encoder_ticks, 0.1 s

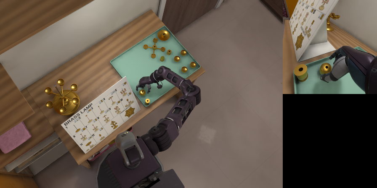R joints 43 69 -76 75 136 -51 -63, 394 -318 48, -29 31 -90, 72 69 0, 36, tips 13 6 104, 13 72 105, 5 37 62, -9 34 55, -18 32 50. Torso joints 679. Base. Camera -15 79 1688, 23 -22 -95, -54 -84 6
2534,2833,1181,2897,3599,1463,1327,36,13,6,104,13,72,105,5,37,62,-9,34,55,-18,32,50,679,0,0,2048

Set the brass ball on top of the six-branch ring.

2512,2806,1188,2857,3608,1465,1297,29,13,11,104,13,68,105,5,37,62,-9,34,55,-18,32,50,679,0,0,2048
